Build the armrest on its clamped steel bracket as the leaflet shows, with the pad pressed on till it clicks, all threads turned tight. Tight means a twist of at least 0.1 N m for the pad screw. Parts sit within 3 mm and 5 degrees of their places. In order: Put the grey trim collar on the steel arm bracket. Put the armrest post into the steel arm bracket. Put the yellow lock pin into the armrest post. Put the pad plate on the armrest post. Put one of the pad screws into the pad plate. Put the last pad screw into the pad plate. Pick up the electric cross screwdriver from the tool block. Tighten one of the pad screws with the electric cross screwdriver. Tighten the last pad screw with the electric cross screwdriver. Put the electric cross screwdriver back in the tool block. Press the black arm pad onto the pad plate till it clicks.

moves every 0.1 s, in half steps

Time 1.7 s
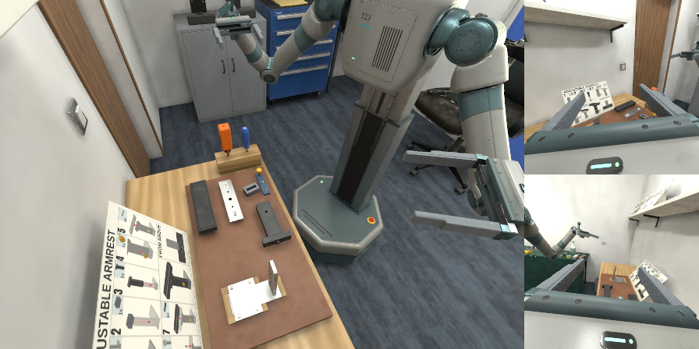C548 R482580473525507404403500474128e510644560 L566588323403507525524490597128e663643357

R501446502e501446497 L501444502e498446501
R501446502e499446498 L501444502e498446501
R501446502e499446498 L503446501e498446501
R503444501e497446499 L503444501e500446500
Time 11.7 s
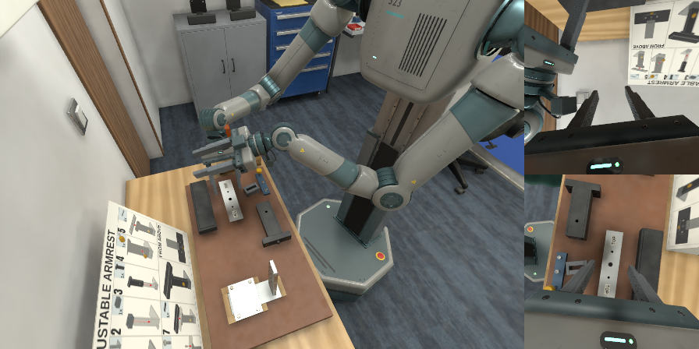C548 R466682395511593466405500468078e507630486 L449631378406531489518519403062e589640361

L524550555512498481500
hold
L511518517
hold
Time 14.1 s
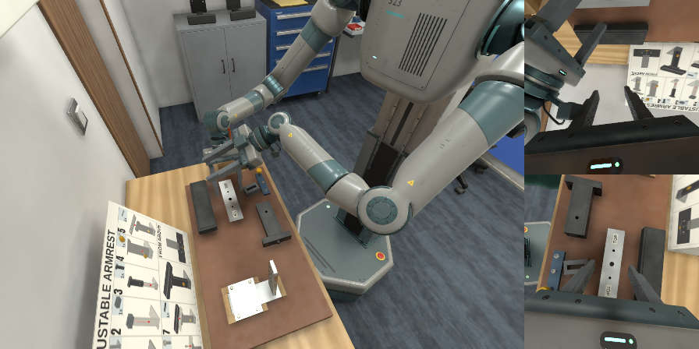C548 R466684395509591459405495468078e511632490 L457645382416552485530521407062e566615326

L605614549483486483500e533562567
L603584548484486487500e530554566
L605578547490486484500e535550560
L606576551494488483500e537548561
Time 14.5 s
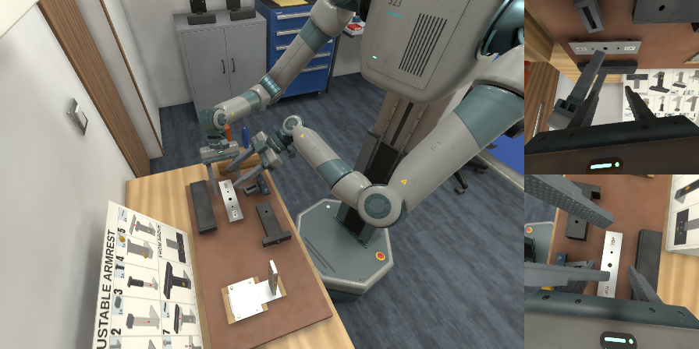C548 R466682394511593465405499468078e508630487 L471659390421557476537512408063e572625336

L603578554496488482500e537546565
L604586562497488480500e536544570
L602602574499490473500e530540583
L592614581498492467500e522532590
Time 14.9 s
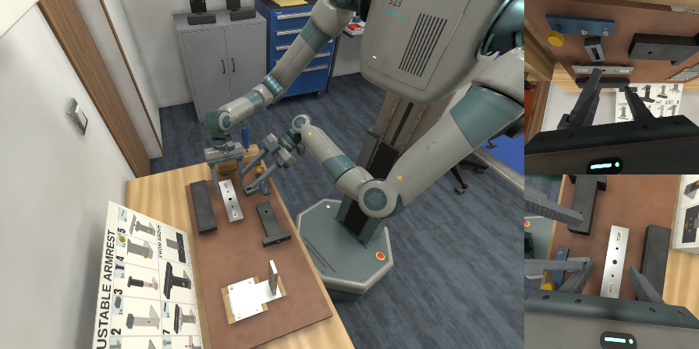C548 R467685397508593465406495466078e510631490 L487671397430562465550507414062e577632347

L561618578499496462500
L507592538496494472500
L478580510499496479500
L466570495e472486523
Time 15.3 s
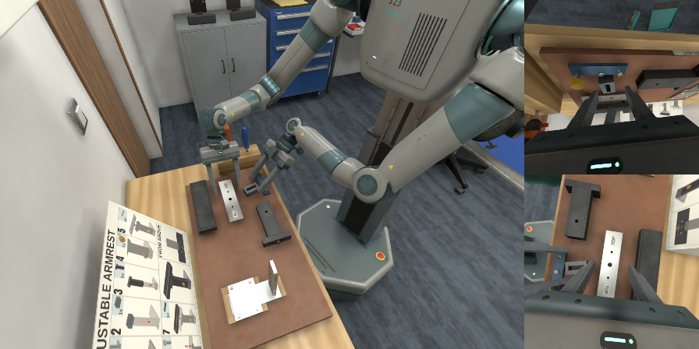C548 R466682395511593466405499468078e507630486 L489689405442571462553498415063e578634361

L469558486e472484506
L475546484e477486500
L484532487502500499500e484490497
L490520491e484490497
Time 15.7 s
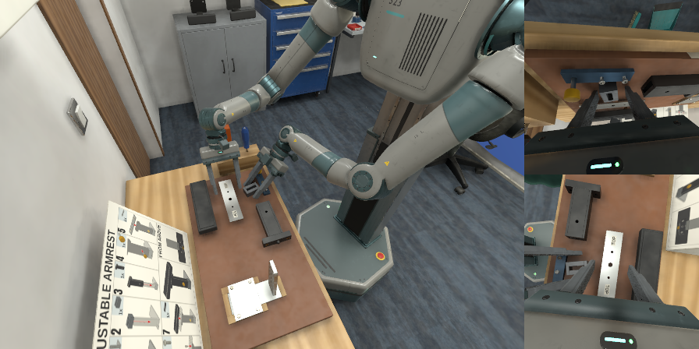C548 R466682395511593466405500468078e507630486 L485695403442572462553498415063e574632362

L495516491
L495516491499500498460
L497516492499500498460
L503514486497498497460
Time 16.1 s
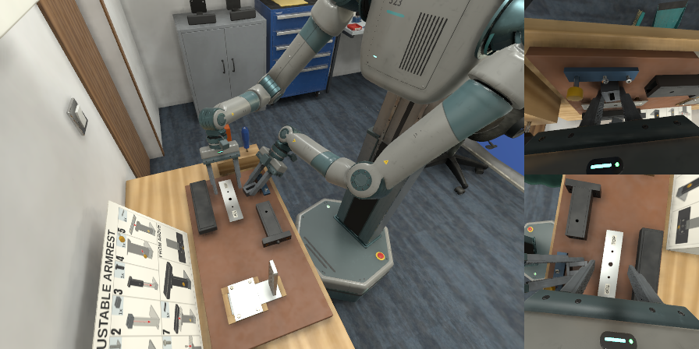C548 R466682395511593466405500468078e507630486 L484695405441572464552500414035e573631361

L506514483497498497490
L505514483497498497490
L505514483497498497490
L505514485
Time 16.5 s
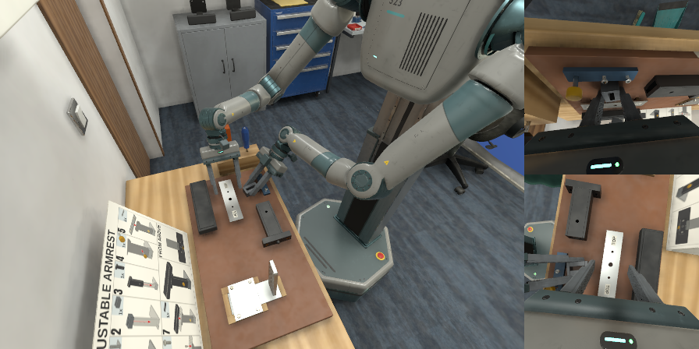C548 R466682395511593466405500468078e507630486 L484695404441572464552500414035e573631361

hold
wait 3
L511504479497502497500
L517490470495508498500
L524466455496520495500
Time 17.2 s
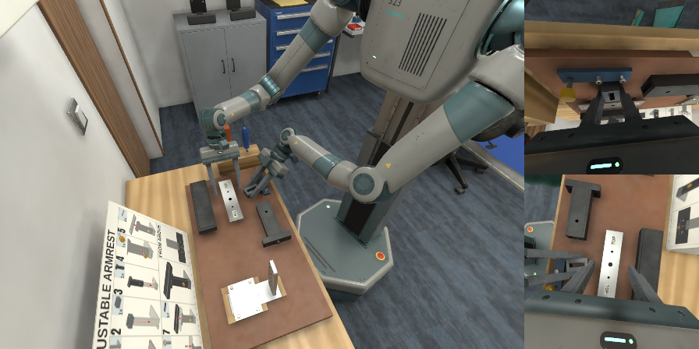C548 R466682395511593466405500468078e507630486 L485695401440572465549499413035e574632358

L529442447497532497500e512484381
L532420435499542498500e516470347
L537416427500548500500e520456329
L535416415500550500500e526440322
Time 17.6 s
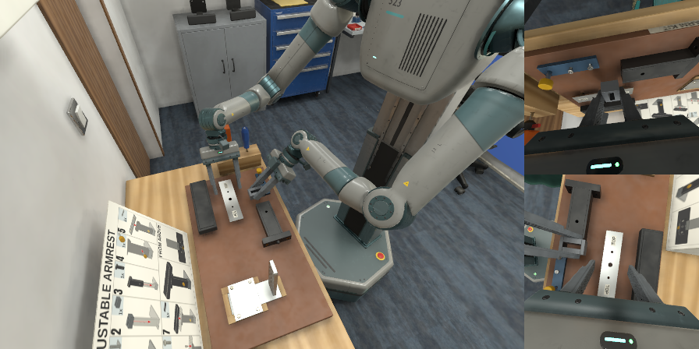C548 R466682395511593466405500468078e507630486 L490683391435573479528497404035e577628336

L533418409500550500500e530426321
L530420402500550500500e537410322
L528422396500552500500e543394327
L526424390500552500500e551380332
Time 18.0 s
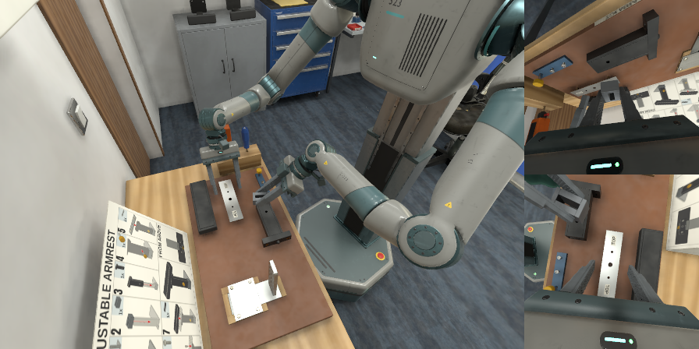C548 R466682395511593466405500468078e507630486 L494671375432573498500497400035e582615307

L525428389499552498500e557366341
L524432385499552498500e560354355
L524434385501552497500e561344369
L522440385502552499500e556336386
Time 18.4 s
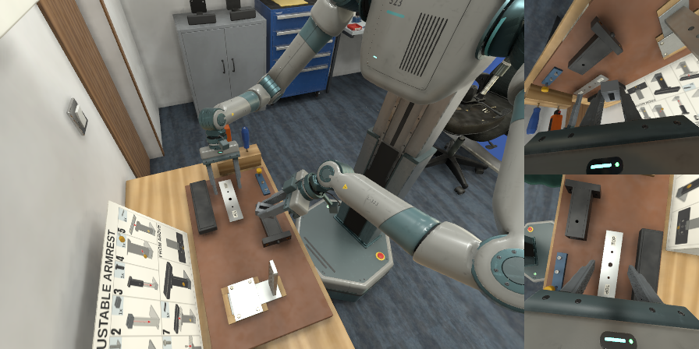C548 R466682395511593466405500468078e507630486 L498661356435574517471496404035e592593283

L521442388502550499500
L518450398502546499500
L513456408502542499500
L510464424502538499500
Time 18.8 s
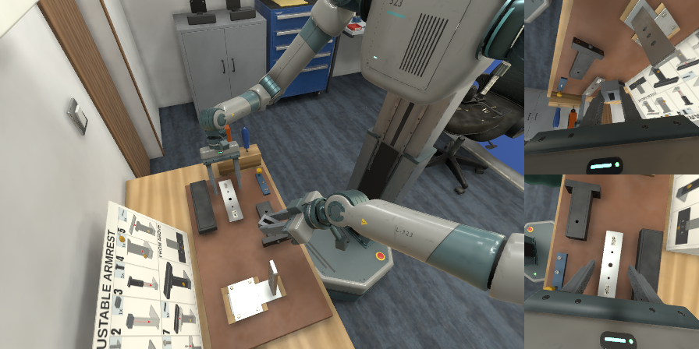C548 R466682394511593466405500468078e507630486 L501654340442574534447497415035e598567269

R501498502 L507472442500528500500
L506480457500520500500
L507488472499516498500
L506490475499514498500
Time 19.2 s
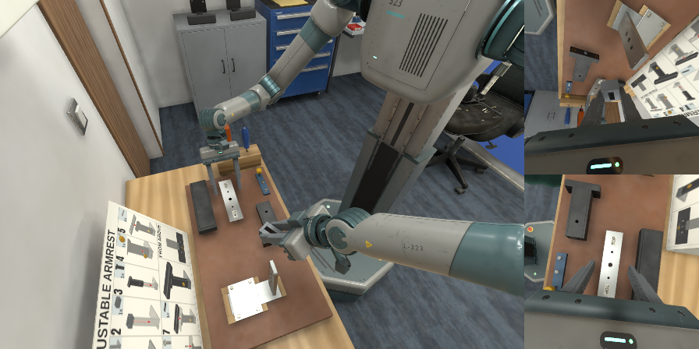C548 R466682395511593466405500468078e507630486 L501651333446573542437498423035e593547268

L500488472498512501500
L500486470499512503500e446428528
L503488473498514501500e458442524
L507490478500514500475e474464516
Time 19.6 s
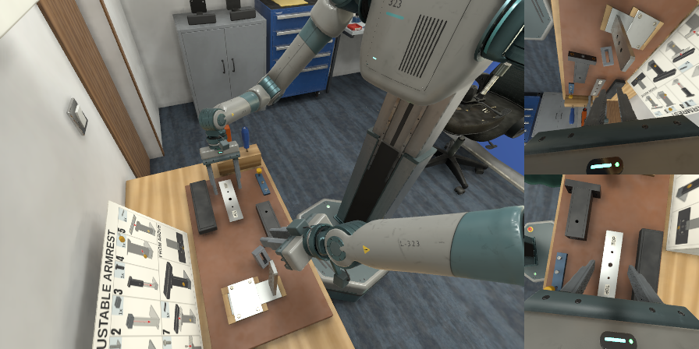C548 R466682395511593466405500468078e507631487 L501649328448573544432496427025e585535272

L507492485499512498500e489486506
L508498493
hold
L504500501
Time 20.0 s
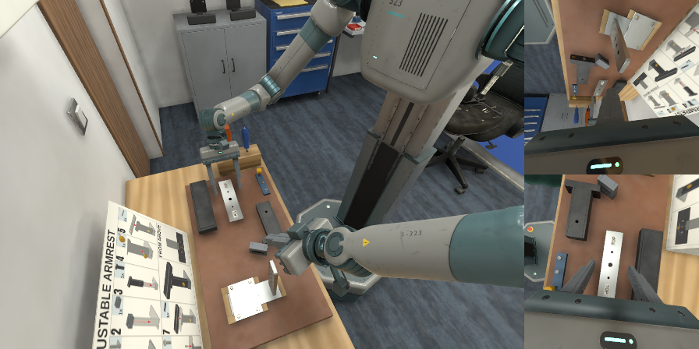C548 R466682395511593466405500468078e507630486 L502648326451574547428497430000e584533272

hold
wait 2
L501500502
L495502504497502503500
L486506507492504507500
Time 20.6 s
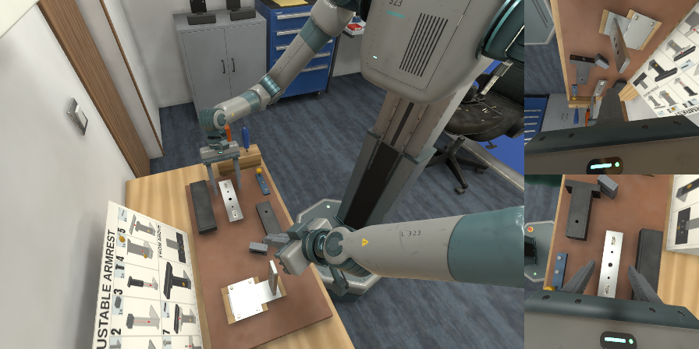C548 R466682395511593466405500468078e507630486 L501649326451574547428496431000e584533272

L473512512485508512500
L459518517480510516500
L449522523475514520500
L438524527468516524500
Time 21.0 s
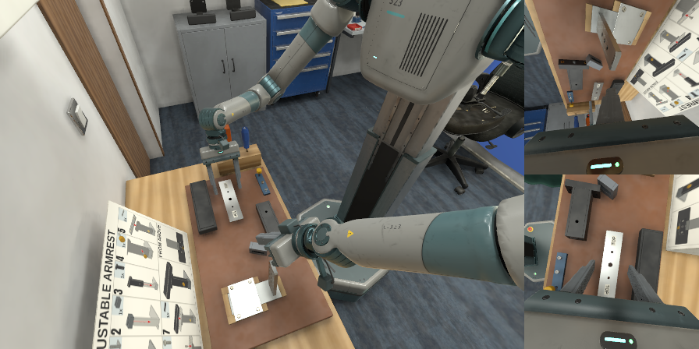C548 R466682395511593466405500468078e507630486 L494652329447574542425482437000e581538274

Re497500492 L429524532463518526500e460560523
L422526537460518530500e460568525
L417526541455518529500e460580530
L413524542450516531500e458594537
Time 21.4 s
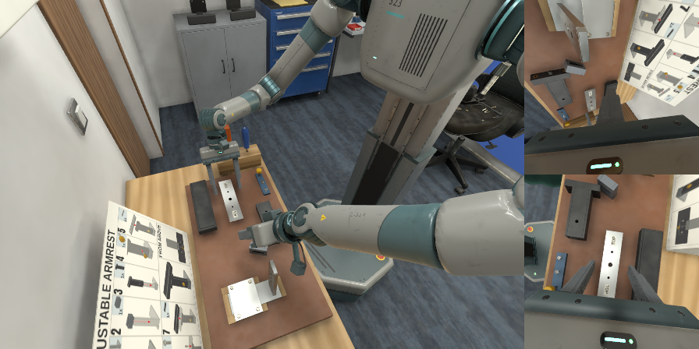C548 R466682395511593466405500468078e507630486 L481657335439573531424457452000e574548278

L412518545448514532500e461598540
L414516544445512529500e465604545
L420512542441510526500e466612553
L428510537440508522500e469618560
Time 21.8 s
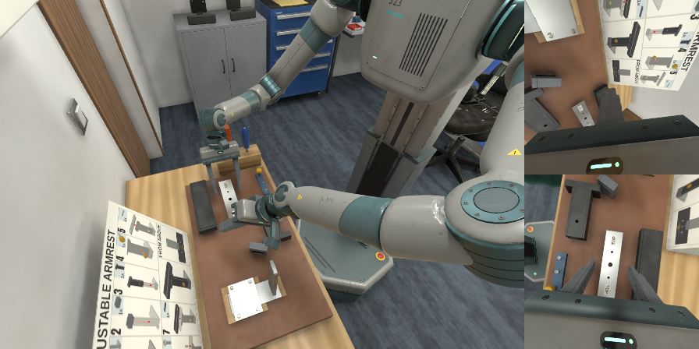C548 R466682395511593466405500468078e507630486 L467659342430570513429434476000e568563285

L441508530440504516500e477620564
L455508523440500509500e482622568
L472510517442496500500e487622575
L492516507443492491500e493620579
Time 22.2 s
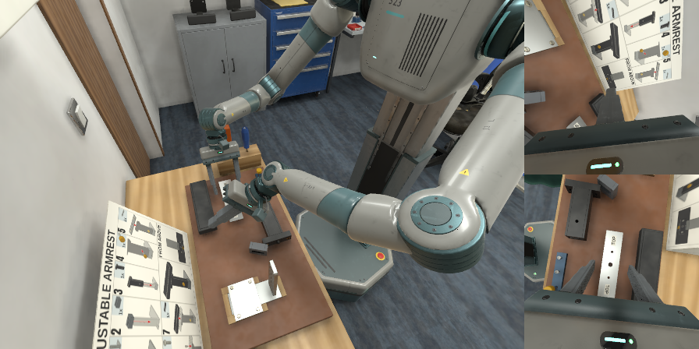C548 R466682395511593466405500468078e507630486 L459661346427568493432427497000e564582295

L511520500447490483500e500616581
L530526495450490474500e505610583
L548530491455490465500e509604584
L562534490461490459500e512594585
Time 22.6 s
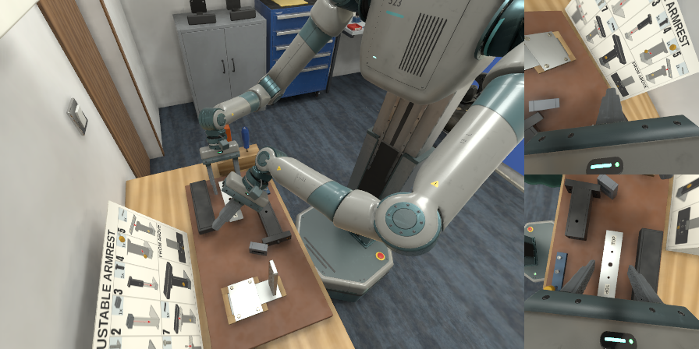C548 R466682395511593466405500468078e507630486 L463666346440573468421441515000e565600308

L578538491466490455500e516588584
L585540494474492452500e519578580
L593540498478494451500e519570576
L594536502484496450500e519560570
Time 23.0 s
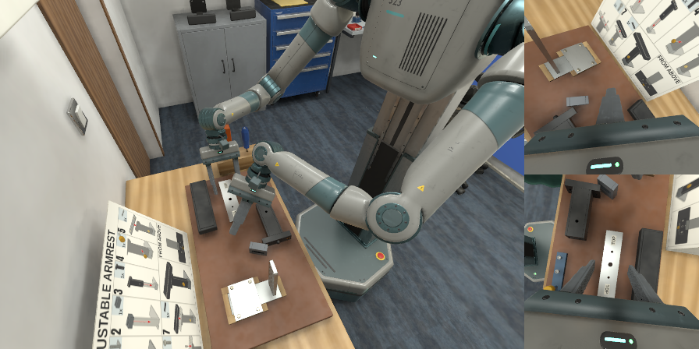C548 R466682395511593466405500468078e507630486 L475672345459580456409463518000e568613320

L591532505489496453500e517552564
L586528507492498456500e514544557
L577524506494498462500e513536548
L562518507497498469500e510526539
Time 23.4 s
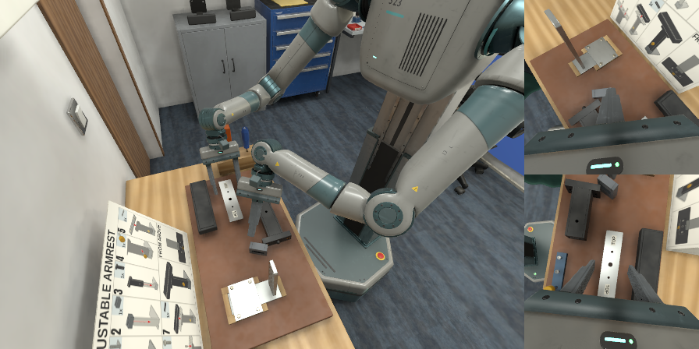C548 R466682395511593466405500468078e507630486 L490677346483586451402491518000e571621330

L549512506498498477500e507518530
L534506505499500485500e503510520
L518502502499500492500e500506511
Le498502507
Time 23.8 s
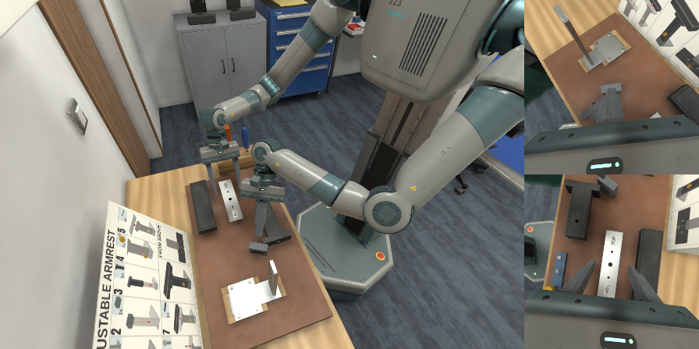C548 R466682395511593466405500468078e507630486 L495679347490586451402499518000e573624333

hold
hold
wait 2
L504498501
L506496500
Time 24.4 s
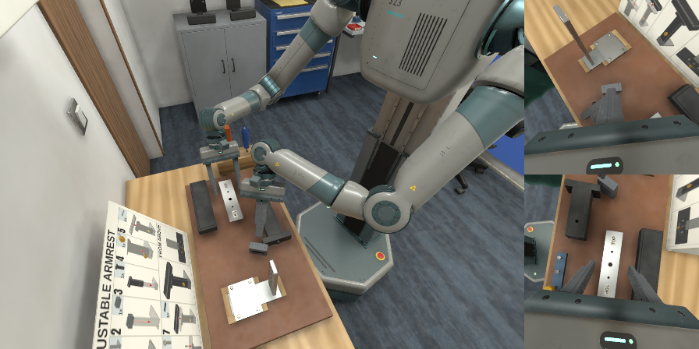C548 R466682395511593466405500468078e507630486 L495679347491586451402500518000e572624334

hold
hold
hold
L502498499500500500540
L502498499500500500540
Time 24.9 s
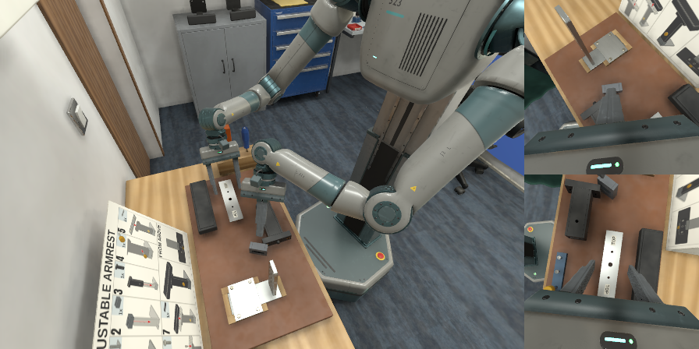C548 R466682395511593466405500468078e507630486 L495679347491586451402500518000e573624334

L502498499500500500540
L502498499500500500540
L504498499500500500540
hold
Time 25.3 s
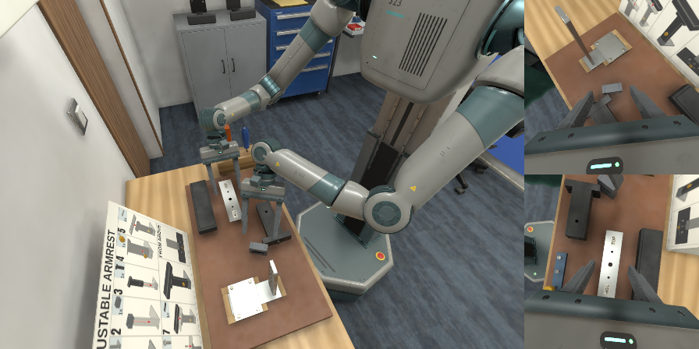C548 R466682395511593466405500468078e507630486 L495679347491586451402500518086e573624334

hold
L501506497
L502516495
L500532489
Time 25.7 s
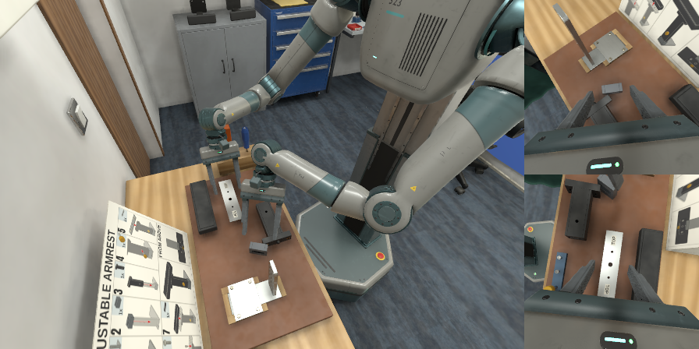C548 R466682395511593466405500468078e507630486 L495680346491586451402500518086e573624334

L500546483
L498554477
L499556473
L499550475
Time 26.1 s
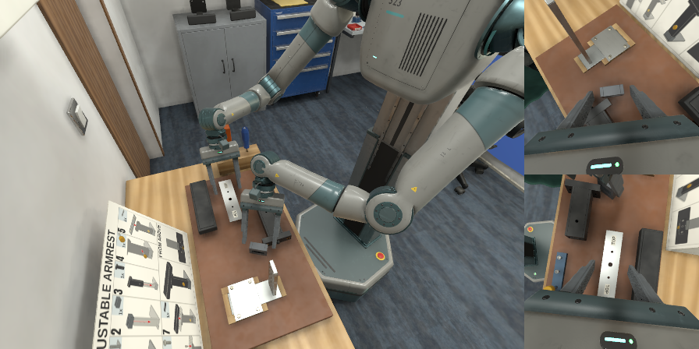C548 R466682395511593466405500468078e507630486 L495689343492586450402501518086e574625334

L499542481
L500528487501500502500
L500518494
hold
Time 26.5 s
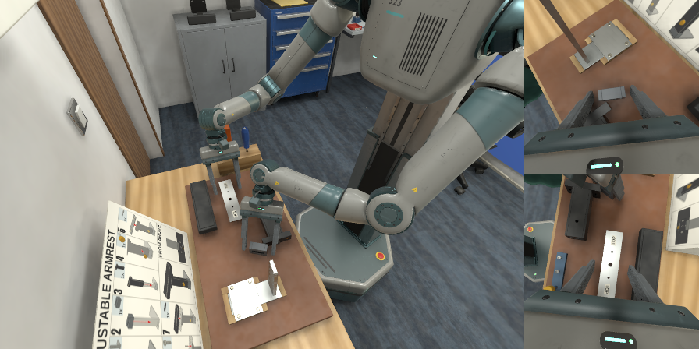C548 R466682395511593466405500468078e507630486 L494694341491586451402500518086e575626334

hold
L502500499
L504500499500500500460
L504498499500500500460
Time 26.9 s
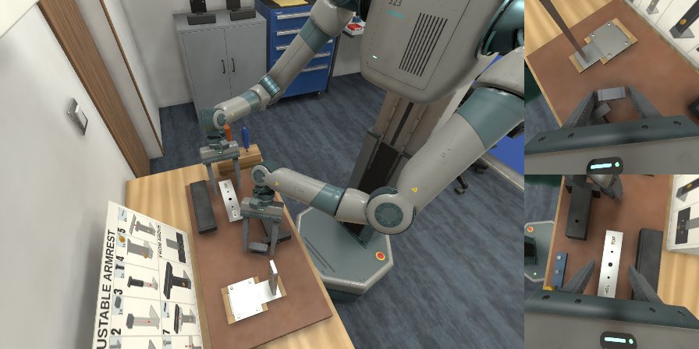C548 R466682395511593466405500468078e507630486 L494695340491586451402500518062e575626334

L504498499500500500460
L502498499500500500490
L502498499500500500490
L502498499500500500490
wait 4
L502482499
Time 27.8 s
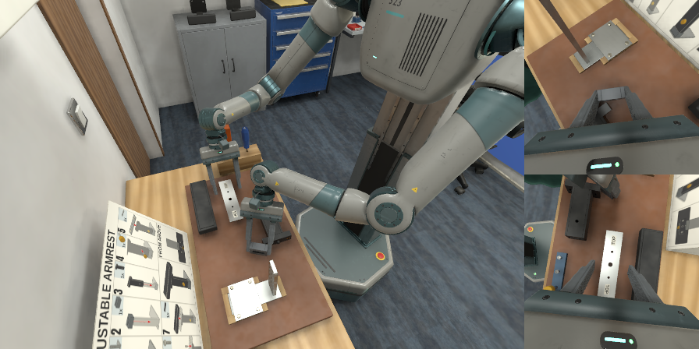C548 R466682395511593466405500468078e507630486 L494695340491586451402500518057e575626334

L504464499501498502500
L504436494505494507500
L507420491508488510500
L507416489514480516500
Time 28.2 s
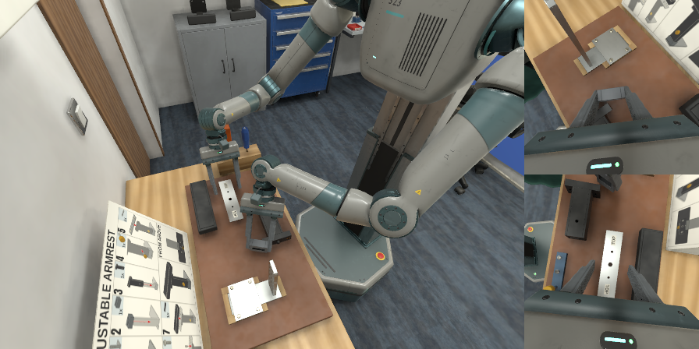C548 R466682395511593466405500468078e507630486 L494687340490587452401497515057e576625331

L507422489518474521500
L506434487522470526500
L506442487523468528500
L508448486526468529500
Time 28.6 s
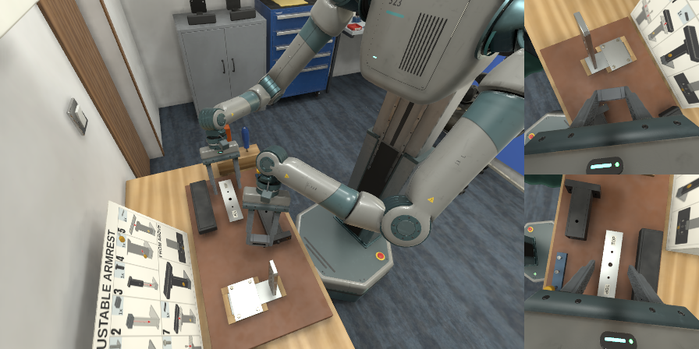C548 R466682395511593466405500468078e507630486 L495675338485591461401483499057e581626326

L507450485526466529500
L508454482526466529500
L508456480526466529500
L508458480524468530500
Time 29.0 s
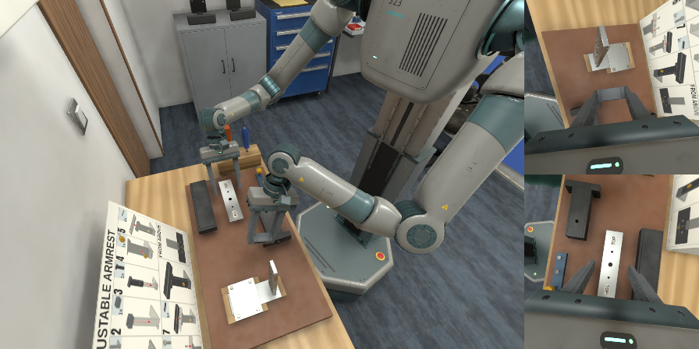C548 R466682395511593466405500468078e507630486 L496668336477593470407470479057e588629324

L510460479524468530500
L509460478524468530500
L509462478526468529500
L508464476526468529500
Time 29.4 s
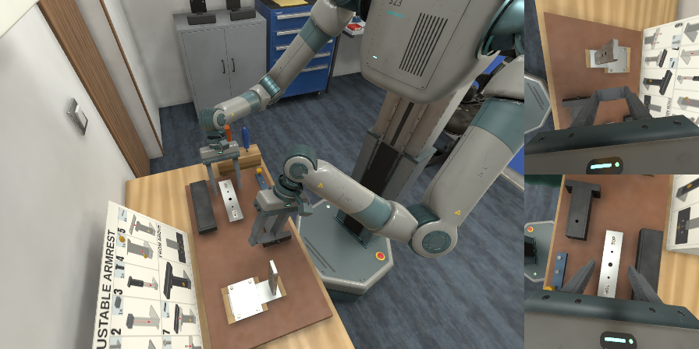C548 R466682395511593466405500468078e507630486 L497661332465591479420459455057e596632323

L510466475526466529500
L510470475526466529500
L510470475524466530500
L509472473524468530500
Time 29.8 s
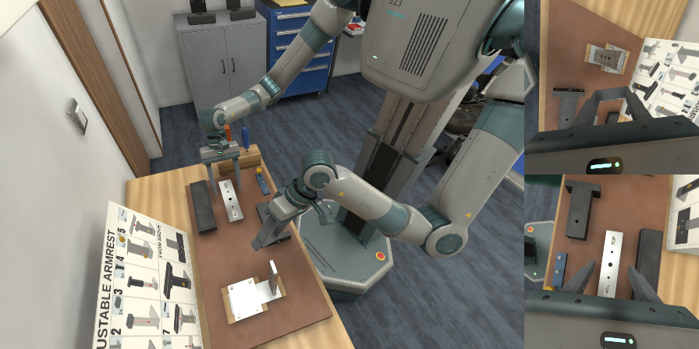C548 R466682395511593466405500468078e507630486 L498657328456588484436456438057e604636325

L509474473524468530500
L509476471526468529500
L509476473526466529500
L509478473526466529500
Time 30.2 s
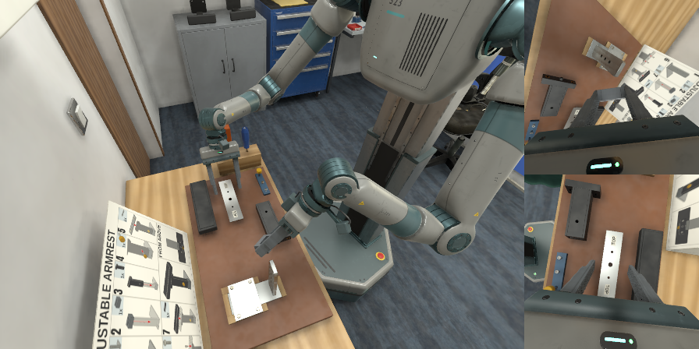C548 R466682395511593466405500468078e507630486 L499652323443581487459458419057e612639329

L509480473524466530500e542524546
L509484473524468530500e542524551
L509484473524468530500
L510488475526468529500
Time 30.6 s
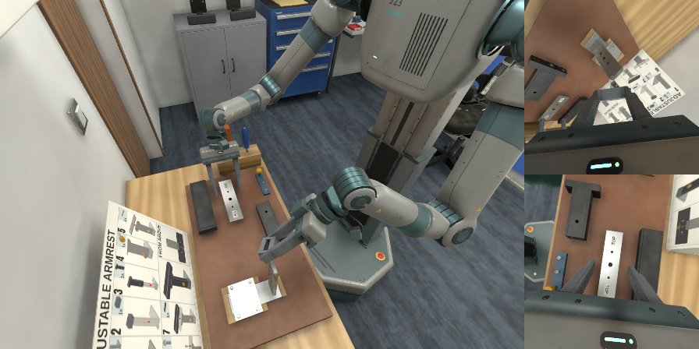C548 R466682395511593466405500468078e507630486 L500649319433573486481465408057e619643336

L508488476526466529500
L509490478524466530500
L507492478524466530500
L510494479524466530500
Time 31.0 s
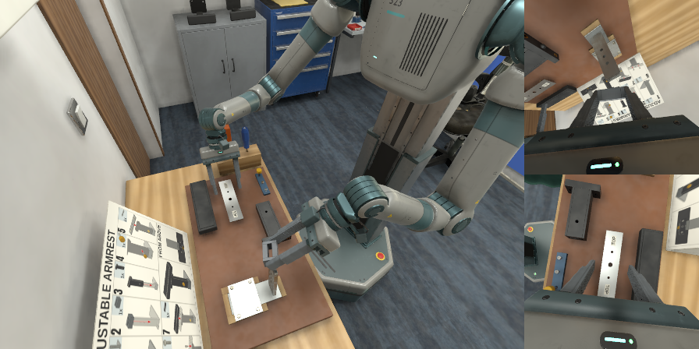C548 R466682395511593466405500468078e507630486 L501648315424563482504478403057e625646346

L508496480524468530500
L508502480523468528500
L508510480522472526500
L507516485516478520500
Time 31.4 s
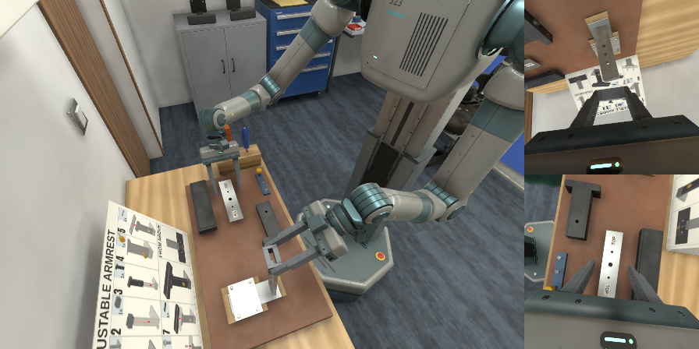C548 R466682395511593466405500468078e507630486 L502648312419555477522492403057e628648358

L508518486511486513500
L505514492505492507500
hold
hold
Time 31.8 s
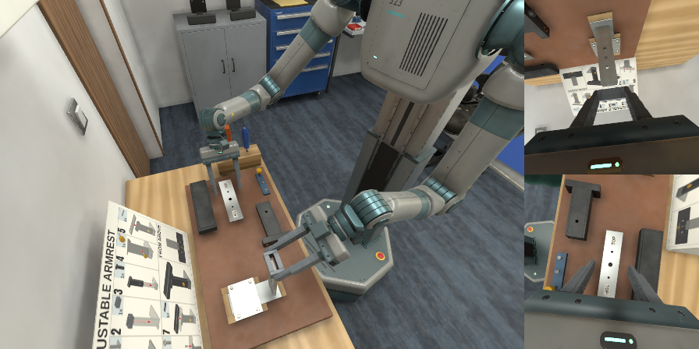C548 R466682395511593466405500468078e507630486 L503651310418550473531500405057e630649363

hold
hold
L503500501
L503502501
L501508502502500499500
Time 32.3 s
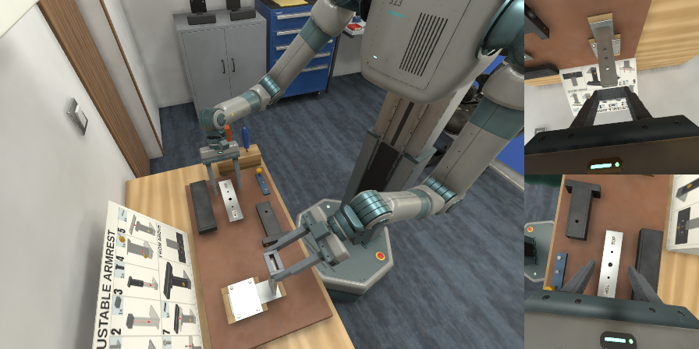C548 R466682395511593466405500468078e507630486 L503652310418550473531500405057e630649363

L501516504
L501530504
L503546503502498499500
L503570501
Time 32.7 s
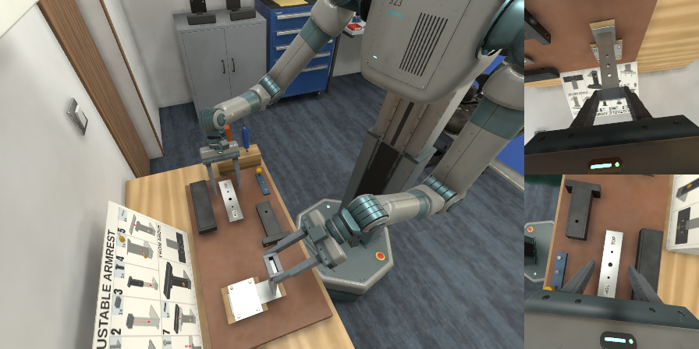C548 R466682395511593466405500468078e507630486 L503657311418551474531501405057e631649364

L503590501
L503610501
L502620499e517500505
L502622499e513500500
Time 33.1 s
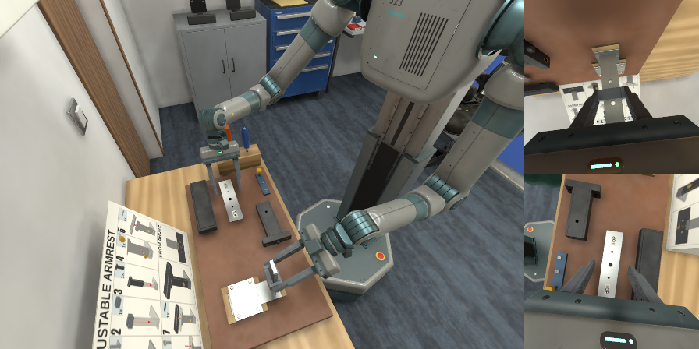C548 R466682395511593466405500468078e507630486 L503673311418551473532501405057e634649365

L504618499e506500493
L504602499e501500491
L504580501e498500490
L503552501e497500492
